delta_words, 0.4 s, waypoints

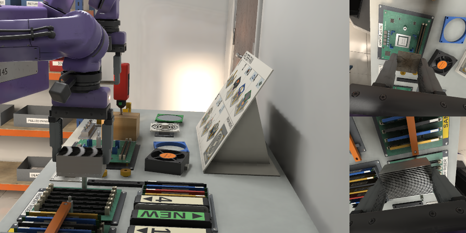R -157 279 807, 0 100 0, -100 0 2, 79. L -167 209 1212, 2 100 0, 100 -2 -1, 39. Base. Camera 415, 1 24 97, 100 -4 0

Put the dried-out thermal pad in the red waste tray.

R up 1 away 1 tipaway 0 close 10 L right 103 up 11 away 121 tipaway 1 tipright 1 close 2 B500500500
